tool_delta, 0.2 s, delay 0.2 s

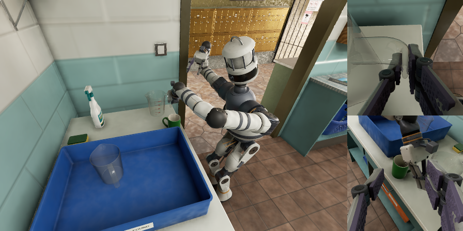R 127 368 993, -43 44 -79, -90 -21 37, 60. L -19 550 925, -21 72 66, 96 4 27, 9. Camera 675, 0 59 81, 100 0 0

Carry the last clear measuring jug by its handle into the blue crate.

R500500500 L514492475506500495491
